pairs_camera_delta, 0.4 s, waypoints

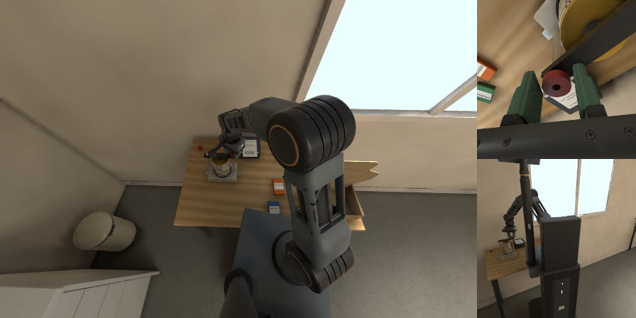R -26 -28 703, 0 54 84, -82 -49 31, 38. Base. Head 13 58. Camera 782, 0 -53 -85

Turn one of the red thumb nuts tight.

position x=+0 y=+0 z=+0 rotation rx=+0.0 ry=-5.5 rz=-8.3 | base forward=+0 left=+0 turn_left=+0.0
